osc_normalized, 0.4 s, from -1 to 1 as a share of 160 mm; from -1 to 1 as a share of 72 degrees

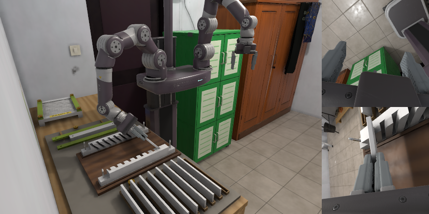R 256 -392 104, 64 49 -59, 0 -77 -64, 7. L 326 209 354, 0 0 -100, -71 -70 0, 94. Base. Camera 948 -782 592, -75 53 -39, 58 81 -2

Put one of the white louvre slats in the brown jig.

[-0.002, 0.032, -0.041, 0.000, 0.000, 0.000, 1.00, 0.000, 0.000, 0.000, 0.000, 0.000, 0.000, -1.00, 0.000, 0.000, 0.000]
